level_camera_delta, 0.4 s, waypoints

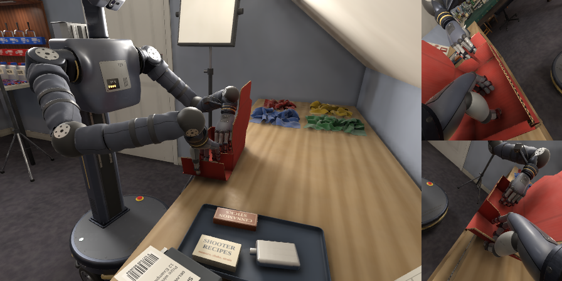R -31 379 668, 0 100 1, 30 -1 95, 27, tips 19 35 124, 21 106 124, 5 48 119, -12 107 122, -28 104 102. L 44 400 890, 1 100 0, 28 0 96, 46, tips 15 -17 124, 21 -78 125, 4 -78 125, -13 -78 122, -28 -80 109. Base. Camera 1177, 0 39 92, 100 0 0

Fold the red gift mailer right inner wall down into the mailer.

R504486503494501502483t495525493i500500499m500493496r500500500l500500500 L499515502504500500505t499502500i500494501m499500500r500500500l500500500 B500500500
